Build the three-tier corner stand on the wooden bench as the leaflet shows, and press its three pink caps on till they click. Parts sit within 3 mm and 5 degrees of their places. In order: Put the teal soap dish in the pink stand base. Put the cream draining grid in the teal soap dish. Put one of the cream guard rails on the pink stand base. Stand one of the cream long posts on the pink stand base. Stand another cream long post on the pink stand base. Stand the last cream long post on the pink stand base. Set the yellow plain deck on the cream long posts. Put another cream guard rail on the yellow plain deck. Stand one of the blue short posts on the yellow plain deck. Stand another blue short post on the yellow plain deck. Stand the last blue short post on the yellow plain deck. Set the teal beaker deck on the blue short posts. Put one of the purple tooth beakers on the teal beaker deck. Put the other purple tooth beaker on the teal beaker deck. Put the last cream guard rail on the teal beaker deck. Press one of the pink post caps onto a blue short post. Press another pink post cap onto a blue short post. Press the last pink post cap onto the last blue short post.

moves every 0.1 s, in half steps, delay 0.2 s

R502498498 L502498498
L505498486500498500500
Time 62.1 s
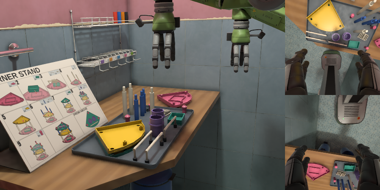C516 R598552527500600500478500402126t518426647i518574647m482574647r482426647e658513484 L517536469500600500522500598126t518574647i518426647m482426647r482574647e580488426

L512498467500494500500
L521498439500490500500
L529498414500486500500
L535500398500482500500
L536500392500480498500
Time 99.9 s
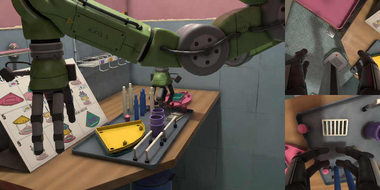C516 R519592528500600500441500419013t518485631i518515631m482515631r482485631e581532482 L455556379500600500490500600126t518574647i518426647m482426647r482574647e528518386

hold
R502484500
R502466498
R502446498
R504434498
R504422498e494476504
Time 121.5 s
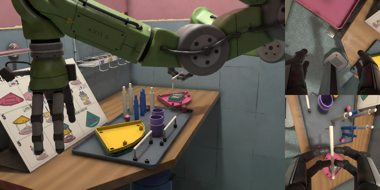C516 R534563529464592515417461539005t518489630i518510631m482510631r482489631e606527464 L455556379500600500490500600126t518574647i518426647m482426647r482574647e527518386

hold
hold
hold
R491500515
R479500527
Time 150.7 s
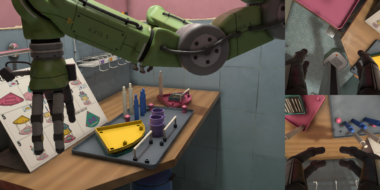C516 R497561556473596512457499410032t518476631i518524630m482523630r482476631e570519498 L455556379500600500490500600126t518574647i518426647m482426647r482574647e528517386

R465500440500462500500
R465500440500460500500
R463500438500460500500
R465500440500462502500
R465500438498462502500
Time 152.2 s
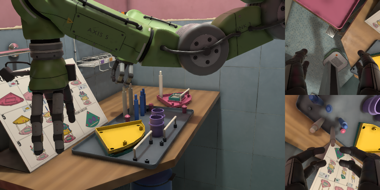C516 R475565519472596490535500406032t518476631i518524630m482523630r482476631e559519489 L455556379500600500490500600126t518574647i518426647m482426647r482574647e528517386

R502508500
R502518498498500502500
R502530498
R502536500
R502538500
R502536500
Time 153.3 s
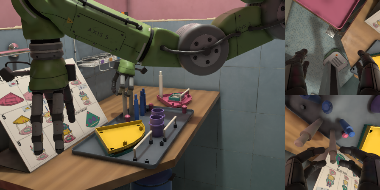C516 R474578519472595489535500406032t518476631i518524630m482523630r482476631e560523489 L455556379500600500490500600126t518574647i518426647m482426647r482574647e528517386

R502498500
Rt500503500i500497500m500498500r500503500
Rt500506500i500492500m500492500r500505500
Ri500490500m500490500r500505500
Ri500495500m500495500r500505500
Rt500502500i500495500m500496500r500505500
Rt500502500m500498500r500505500
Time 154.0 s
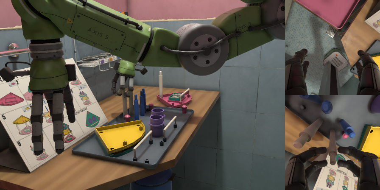C516 R474578519472595489535500406021t518481631i518518631m482518630r482480631e560523489 L455556379500600500490500600126t518574647i518426647m482426647r482574647e528517386

Rt500503500
Rt500499499i500499499r500501499
Rt500501498i500495497m500496498r500503497
Rt500503497i500492495m500494496r500506496
Rt500505497m500493496r500507496
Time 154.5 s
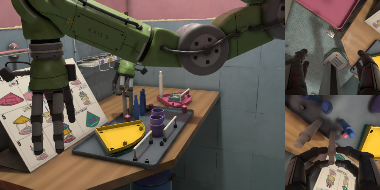C516 R474578519472595489535500406016t518483631i518515631m482514630r482486631e560523489 L455556379500600500490500600126t518574647i518426647m482426647r482574647e528517386

R502494500t500506498i500492497m500494498r500506498
R502490500t500506498r500504499
R502478500t500506498m500497500r500503500
R504466500t500505498i500492497m500499500r500501500
R504460500t500504499i500494498m500500501r500500501
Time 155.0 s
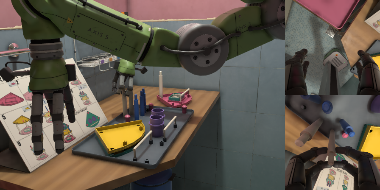C516 R474577519472595489535500406014t518483630i518513630m482507627r482493627e560523489 L455556379500600500490500600126t518574647i518426647m482426647r482574647e528517386

R502462500t500503499i500495498m500502501r500498501
R502476500i500496499m500503502r500497502
Rt500502499i500497499m500503501
Rm500503501r500497501
Rt500501499i500497499r500498501
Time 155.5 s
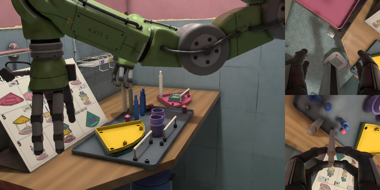C516 R474569519472595489535500406014t518483631i518513631m482508629r482491629e559520489 L455556379500600500490500600126t518574647i518426647m482426647r482574647e528517386

R504496500i500498499m500502501r500498501
R504484500
R504470500t500501500
R508452502500502500500t500502500
R514436503500504498500t500503499i500497498m500499499r500501499
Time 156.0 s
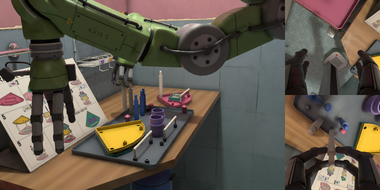C516 R474567519472595489535500406015t518483631i518514631m482511630r482488630e559520489 L455556379500600500490500600126t518574647i518426647m482426647r482574647e528517386

R529422510500508500500i500496498
R545414518500510500500
R565418525500514500500
R578426530500516498500
R588442535498518498500m500499500
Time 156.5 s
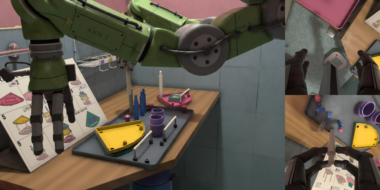C516 R479551521471595491530500405015t518483631i518514631m482511629r482489629e562515489 L455556379500600500490500600126t518574647i518426647m482426647r482574647e528517386

R592454541498518498500
R595470551500520498500
R591482559500520498500e545502510
R588498567500520498500e539506516
R582508576500520498500m500501500
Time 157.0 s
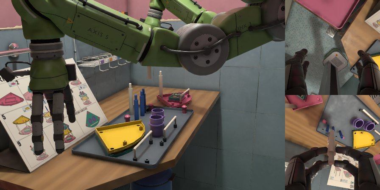C516 R501537531470595496514501401015t518483631i518514631m482510629r482489629e574511490 L455556379500600500490500600126t518574647i518426647m482426647r482574647e528517386

R574520580500520498500t500502499
R569526582500520500500
R565532585502520500500
R561536585502520500500
R557540585502520500500
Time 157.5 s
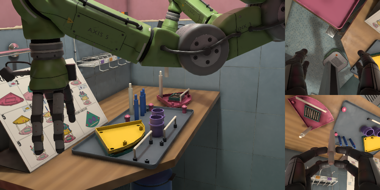C516 R522541553470595502495500400015t518483631i518514631m482510629r482489629e582513495 L455556379500600500490500600126t518574647i518426647m482426647r482574647e528517386

R555544583502520500500
R553544583502520500500
R551544585502520500500
R551546585502520500500
R551546583504520500500
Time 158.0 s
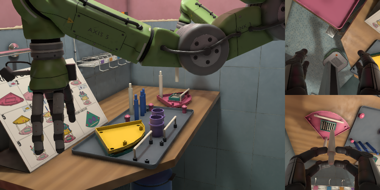C516 R536552575471595507478500403015t518483631i518514631m482511629r482489629e586517504 L455556379500600500490500600126t518574647i518426647m482426647r482574647e528517386

R546542576504518500500
R540538568504516500500
R533534556504514500500
R526530543502512500500
R515528523
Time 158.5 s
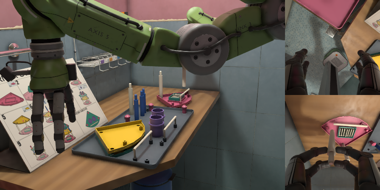C516 R548564596472595511463500407015t518483631i518514631m482511629r482489629e589517515 L455556379500600500490500600126t518574647i518426647m482426647r482574647e528517386

R504524508
R502514500
R500502498
hold
R500498496502500500500
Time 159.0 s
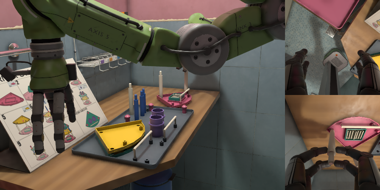C516 R551569601473595513459501409015t518483631i518514631m482511629r482489629e590517519 L455556379500600500490500600126t518574647i518426647m482426647r482574647e528517386

hold
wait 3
R500498498
hold
R500498496
hold
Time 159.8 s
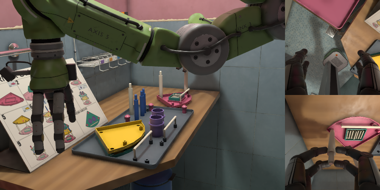C516 R550570601473595514459502409015t518483631i518514631m482511629r482489629e590518518 L455556379500600500490500600126t518574647i518426647m482426647r482574647e528517386

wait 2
R500498498
R498500496500500498500
R498504496
R500506498
R502508498
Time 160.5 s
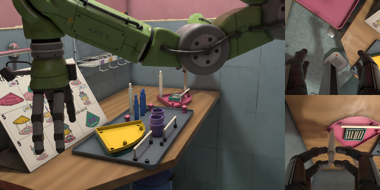C516 R550570600474595514459502409015t518483631i518514631m482511629r482489629e590518518 L455556379500600500490500600126t518574647i518426647m482426647r482574647e528517386

R502510498
R502518498
R500522498
R500518498
R502510496
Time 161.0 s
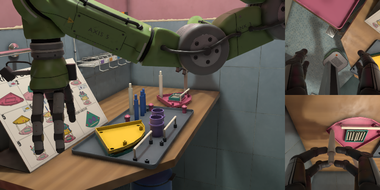C516 R550574600474596514459502409015t518483631i518514631m482511629r482489629e590519518 L455556379500600500490500600126t518574647i518426647m482426647r482574647e528517386

R502502498
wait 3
Rt500501499i500498499
Rt500499500i500499500
Ri500501500m500501500r500499500
Rt500498500i500502500m500502500r500498500
Rt500498500i500503500m500503500r500497500
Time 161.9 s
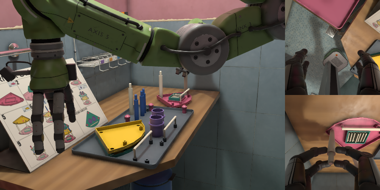C516 R550576600474596514459502409016t518482631i518514631m482511629r482489629e590520518 L455556379500600500490500600126t518574647i518426647m482426647r482574647e528517386

Rt500497500i500503500m500504500r500496500
Rt500493500i500509500m500511501r500490501
Rt500495500r500490501
Rt500497499m500508501
Rm500504501
Rt500501500
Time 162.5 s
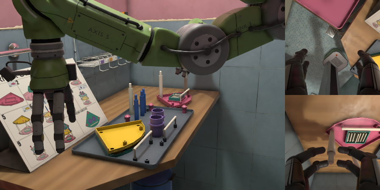C516 R550576600474596514459502409030t518476631i518521631m482520630r482481630e590520518 L455556379500600500490500600126t518574647i518426647m482426647r482574647e528517386

hold
R500490498m500501500
R500478498
R498460494
R493444488
R479440479500502500500
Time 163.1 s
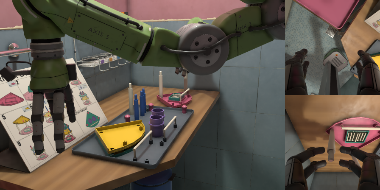C516 R550574600474595514459502409032t518476631i518524631m482524631r482477630e590519518 L455556379500600500490500600126t518574647i518426647m482426647r482574647e528517386

R464448466
R447464449498502500500
R435476437498504500500
R424490428
R420496426500502502500
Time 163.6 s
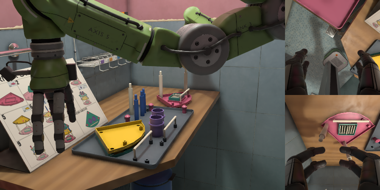C516 R544562595474595515458502409032t518476631i518524631m482524631r482477630e587517514 L455556379500600500490500600126t518574647i518426647m482426647r482574647e528517386

R420498426498504502500
R420498426
R420500424498502500500
R422502424498502500500
R420502424498504502500
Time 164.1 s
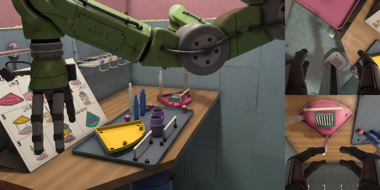C516 R524560577474595515455502411032t518476631i518524631m482524631r482477630e580519503 L455556379500600500490500600126t518574647i518426647m482426647r482574647e528517386

R420500426498504502500
R420500426
R422500426500504500500
R426502430
R430502434498502502500
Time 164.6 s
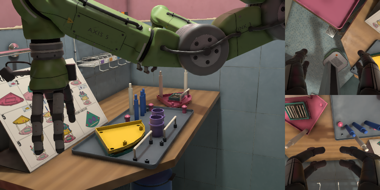C516 R501561556474596515452501412032t518476631i518524631m482524631r482477630e572519495 L455556379500600500490500600126t518574647i518426647m482426647r482574647e528517386

R439504441498502502500
R449506453
R466512466
R481516481500502502500
R493516490
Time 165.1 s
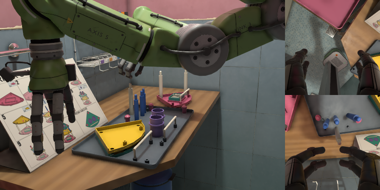C516 R483562540475596515450500414032t518476631i518524631m482524631r482477630e564517490 L455556379500600500490500600126t518574647i518426647m482426647r482574647e528517386

hold
hold
hold
hold
hold
R504500502
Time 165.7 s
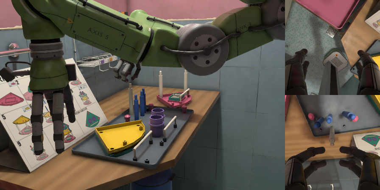C516 R481565537474595515449500414032t518476631i518524631m482524631r482477630e562518489 L455556379500600500490500600126t518574647i518426647m482426647r482574647e528517386

hold
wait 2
R504508500500498500500
R504518498
R504530498
R504536500
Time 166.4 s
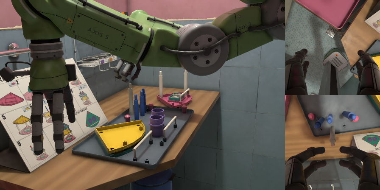C516 R481566537474595515449500414032t518476631i518524631m482524631r482477630e563518489 L455556379500600500490500600126t518574647i518426647m482426647r482574647e528517386

R502538500
R502536500
R502530500
R504522500
R504510500500500500500
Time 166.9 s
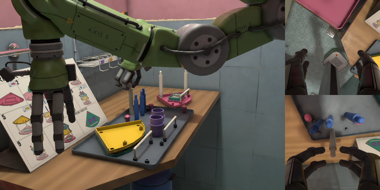C516 R481575537474596515450500414032t518476631i518524631m482524631r482477630e563522489 L455556379500600500490500600126t518574647i518426647m482426647r482574647e528517386

hold
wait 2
Rt500506500i500494500m500494500r500505501
Rt500510500i500489500m500489500r500510501
Rt500502499i500496498m500497499r500503499
Rt500499500i500498500m500499500r500501500
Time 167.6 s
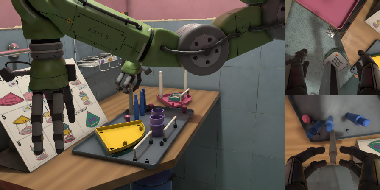C516 R481578537475596515450500414031t518477631i518524631m482523631r482477630e564522489 L455556379500600500490500600126t518574647i518426647m482426647r482574647e528517386

Rt500501500i500496500m500497500r500503500
Rt500502500
Rt500504500i500496500
Rt500500499i500498499m500499499r500501499
Rt500503499i500496498m500497498r500503498
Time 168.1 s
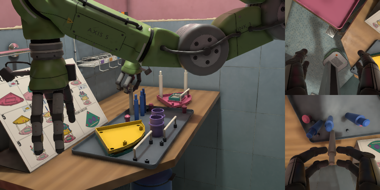C516 R481578537475596515450500414019t518482631i518516631m482517631r482483631e564522489 L455556379500600500490500600126t518574647i518426647m482426647r482574647e528517386

Rt500504497i500493495m500494496r500506496
R502496500t500505497i500492495m500493496r500507496
R502494500t500506497i500491496m500494497r500507497
R502484500m500496499
R502472500t500506498r500502500
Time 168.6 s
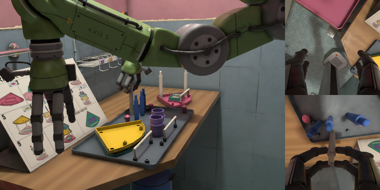C516 R481578537475596515450500414014t518484630i518513630m482509627r482491627e564522489 L455556379500600500490500600126t518574647i518426647m482426647r482574647e528517386

R502462500t500505498i500492497m500500501r500500501
R502458500t500504498i500494497m500501501r500499501
R502468498t500503499i500495498m500503502r500497502
R502482500t500502499i500496499m500503502r500497502
Ri500497499m500504502r500496502
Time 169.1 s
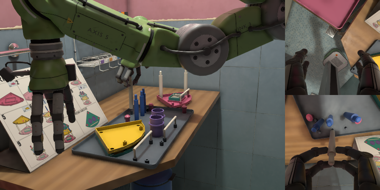C516 R481570537474595515450500414013t518484630i518514631m482508627r482493628e563520489 L455556379500600500490500600126t518574647i518426647m482426647r482574647e528517386

Rt500502499
Ri500498499
R504494504t500501500m500502501r500498501
R505486512
R507482526500504500500
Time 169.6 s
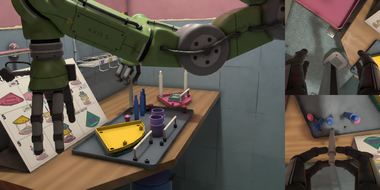C516 R481569537475596515450500414015t518484631i518514631m482512630r482489630e563519489 L455556379500600500490500600126t518574647i518426647m482426647r482574647e528517386

R510484544500508500500t500502499
R519488555500510500500i500497498m500499499r500501499
R527492559500512500500t500503498i500496498
R545496550502514500500
R566494540502514500500i500495498m500498499r500502499
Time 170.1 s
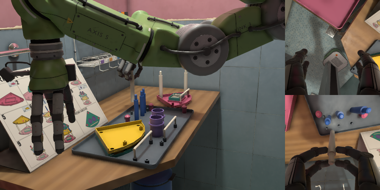C516 R484566547476596516445500416015t518483631i518514631m482513630r482488630e562517493 L455556379500600500490500600126t518574647i518426647m482426647r482574647e528517386

R586496529502516500500t500504498i500494497m500497499r500503499
R599496521502518500500
R605500512502518498500i500494497
R604500506500518498500
R598502503500518498500t500503499i500495498
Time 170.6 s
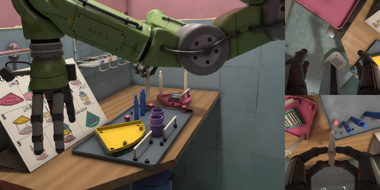C516 R503565556478595521434501425014t518484630i518514631m482510629r482491629e572520493 L455556379500600500490500600126t518574647i518426647m482426647r482574647e528517386

R588502501500516498500i500496498m500501500r500499500
R574504502500512498500i500496499m500502501r500498501
R562506503500510498500t500502499i500497499
R542512502500508498500m500502501r500498501
R522520499m500502501r500498501
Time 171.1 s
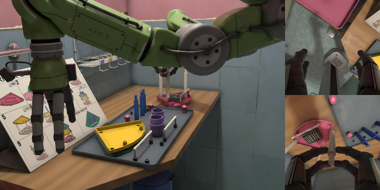C516 R524565557481595524425502434014t518484631i518514631m482510629r482490629e586525487 L455556379500600500490500600126t518574647i518426647m482426647r482574647e528517386

R508520500i500497499
R504512500
hold
Ri500497498
Ri500496498m500499500r500501500
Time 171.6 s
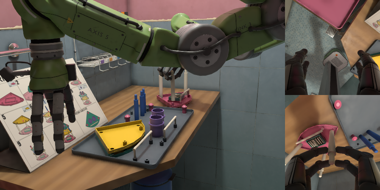C516 R530569557483596524423502437015t518484631i518514632m482512630r482488630e589527485 L455556379500600500490500600126t518574647i518426647m482426647r482574647e528517386

hold
Rt500503499r500501499
R502500498498500502500
R502502498496500504500
R502504500496500504500t500502499
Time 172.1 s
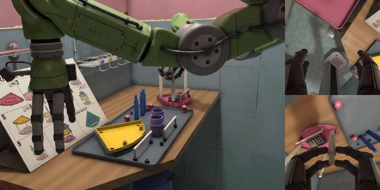C516 R530569557483596524423502437014t518484631i518514631m482512630r482489630e589527485 L455556379500600500490500600126t518574647i518426647m482426647r482574647e528517386

R502506500
R502508498
R502512498
R502518498
R502524500
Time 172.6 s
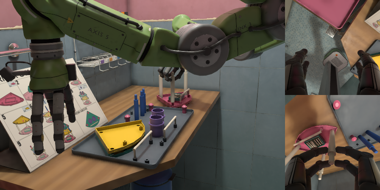C516 R530571557481596522423499437014t518484631i518514631m482511630r482489629e589528485 L455556379500600500490500600126t518574647i518426647m482426647r482574647e528517386

R500520500r500499501
R502510500
R502502498
R502500498
hold
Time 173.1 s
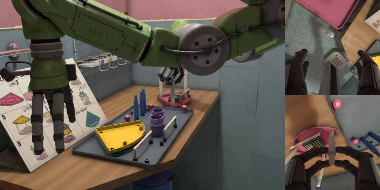C516 R529576557481596522423499437014t518484631i518514631m482511630r482488630e589529485 L455556379500600500490500600126t518574647i518426647m482426647r482574647e528517386

hold
Ri500497499
Rt500501500i500499500
Rt500499500i500501500m500501500
Rt500498500i500501500m500502500r500498500
Rt500498500i500502500m500503500r500497500
Rt500497500i500503500m500503500r500496500
Rt500495499i500506499m500507500r500493500
Rt500493500i500508499m500510500r500490500
Rt500496500m500509501
